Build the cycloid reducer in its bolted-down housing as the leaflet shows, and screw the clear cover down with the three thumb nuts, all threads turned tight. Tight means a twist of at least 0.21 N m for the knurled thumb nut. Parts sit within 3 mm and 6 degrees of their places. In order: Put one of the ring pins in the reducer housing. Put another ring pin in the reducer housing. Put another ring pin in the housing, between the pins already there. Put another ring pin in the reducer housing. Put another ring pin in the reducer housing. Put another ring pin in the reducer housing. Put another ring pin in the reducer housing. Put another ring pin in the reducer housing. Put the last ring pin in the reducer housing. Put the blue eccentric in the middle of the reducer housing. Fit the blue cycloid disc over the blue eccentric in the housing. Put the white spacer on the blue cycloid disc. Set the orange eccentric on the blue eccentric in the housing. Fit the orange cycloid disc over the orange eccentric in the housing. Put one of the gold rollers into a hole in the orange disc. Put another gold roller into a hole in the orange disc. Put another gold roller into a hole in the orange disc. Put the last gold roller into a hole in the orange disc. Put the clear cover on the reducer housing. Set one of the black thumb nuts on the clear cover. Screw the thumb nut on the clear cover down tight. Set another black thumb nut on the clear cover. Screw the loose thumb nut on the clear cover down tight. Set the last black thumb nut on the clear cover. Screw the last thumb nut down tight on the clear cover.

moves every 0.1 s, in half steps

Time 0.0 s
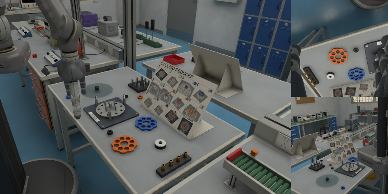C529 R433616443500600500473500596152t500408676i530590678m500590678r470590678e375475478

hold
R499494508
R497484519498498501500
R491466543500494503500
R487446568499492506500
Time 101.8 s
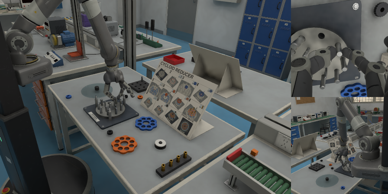C529 R459666542506600503589493544009t500482676i530595676m500514678r470594676e410509549

Rt500498500m500502500r500501500
Rt500497500m500503500
Rt500496500m500503500
hold
Ri500502499m500503500r500502499
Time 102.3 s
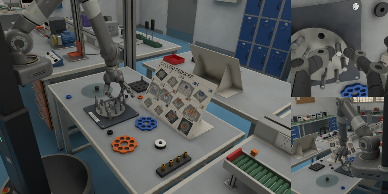C529 R459666542506600503589493544017t500478676i530595676m500519678r470596676e410509549

Ri500514493r500514492
Ri500517491r500517490
Ri500516490r500518489
Ri500516489r500516489
Ri500513491r500512491
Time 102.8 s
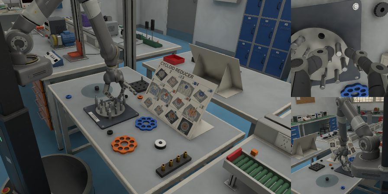C529 R459666542506600503589493544020t500477676i530614665m500521678r470617664e410509549

Ri500509493r500508493
Ri500504496
Ri500503498
R500492500r500504497
R500480500
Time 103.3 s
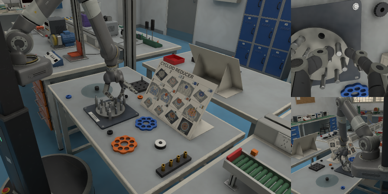C529 R459665542506600503589493544020t500477676i530623659m500521678r470622659e410509549

R498460501i500502498r500503497
R498444501t500498500m500502500r500501499
R501444504
R505456511
R516476530
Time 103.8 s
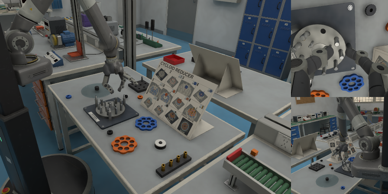C529 R459653543507600503589493544023t500476676i530625657m500522678r470625657e400502550

R528490554498498501500
R539498580e503524557
R548500600e504532565
R554500611500498500500e506538564
R555500617
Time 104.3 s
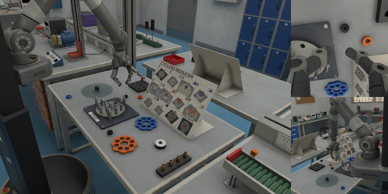C529 R470651566506600502589494546024t500475676i530625657m500522678r470625657e401508565

R555500617
R557500619500498500500
R558500618
R557500616502498499500
R556500615
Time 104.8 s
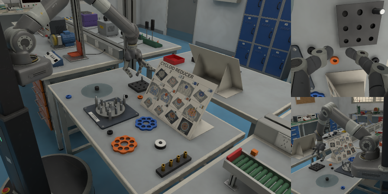C529 R486651599505600502588495547024t500475676i530625657m500523678r470625657e405524580

R555500613502498499500
R547502599
R538506578502498499500
R527518552
R516530530
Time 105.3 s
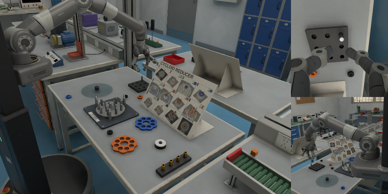C529 R497653623504600501588496548024t500475676i530625657m500523678r470625657e411542588

R508532511
R503526500
R500514497
hold
hold
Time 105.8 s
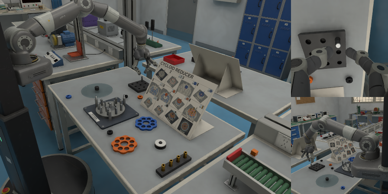C529 R498659625505600502588495548024t500475676i530625657m500523678r470625657e413546589

R500504500e498504504
R500510500e501508504
R500520500501500502500e502514503
R500526500e506516501
R500530500
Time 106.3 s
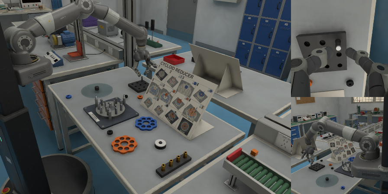C529 R498663625504600503588495548024t500475676i530625657m500523678r470625657e413549589

R500528500
R500522500
R500512500
hold
hold
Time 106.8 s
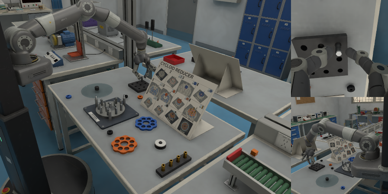C529 R498668625504600503588495548024t500475676i530625657m500523678r470625657e414552589

R500500500
Rt500504500m500495500
Rt500505500m500494500
Rt500505500
Rt500505500m500494500
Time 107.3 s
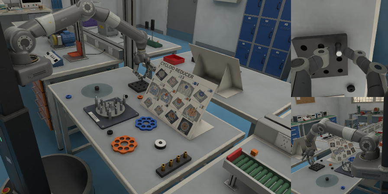C529 R498668625504600503588495548014t500480676i530625657m500517678r470625657e414552589

Rt500505500m500494500
Rt500505500m500494500
Rt500503499i500499501m500495498r500499501
Rt500507497i500494505m500489494r500494505
Rt500511495i500493506m500482491r500493506
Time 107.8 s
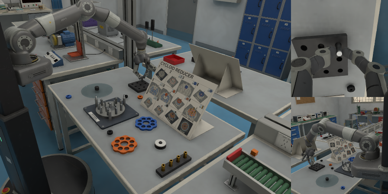C529 R498668625504600503588495548009t500482676i530622659m500514678r470622659e414552589

Ri500492506r500493506
Rt500512495i500492506m500482492r500492506
Ri500492506r500492506
Ri500492505r500492506
Ri500492505r500492505
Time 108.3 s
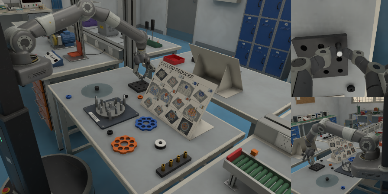C529 R498668625504600503588495548008t500483676i530610668m500514678r470611668e414552589

Ri500492505r500492505
R500498500i500492505r500493504
R500490500i500492505r500493504
R500476500i500492504
R500454500
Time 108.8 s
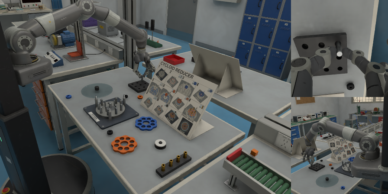C529 R498664625504600503588495548008t500483676i530598675m500514678r470600674e414551589

R500436500r500497501
R498424497500498500500i500497501
R493420490500496500500i500498501r500497501
R484430474500490500500r500497501
R471450455498484501500
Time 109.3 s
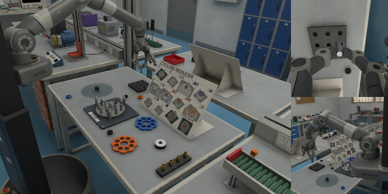C529 R495645621505600504585494553008t500483676i530595676m500514678r470596676e409536586

R455472429498476501500
R444488410498468501500
R437496396498464501500e473422451
R432498389498462501500e474428442
R429500388500460503500e477434436
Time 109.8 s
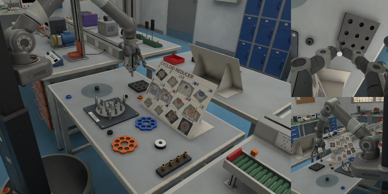C529 R479643594504600505563494577008t500483676i530594676m500514678r470595676e401515573

R431500387500460503500
R432500389498462501500
R432500389498462501500
R430498390498460501500
R432498389498460501500
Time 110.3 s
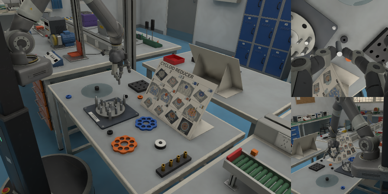C529 R460642563502600506530494595008t500483676i530594676m500514678r470595676e395499553

R437500396498464501500
R443502408500468503500
R456506431500476503500
R471512452498484501500
R487530475498492501500
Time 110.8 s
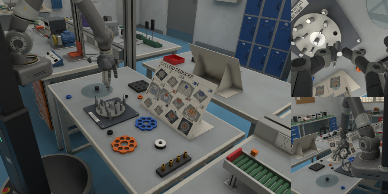C529 R448645544500600506506494600008t500483676i530594676m500514678r470595676e392494539

R496548491498498501500
R500560497
R500562500
R500546500
R500528500
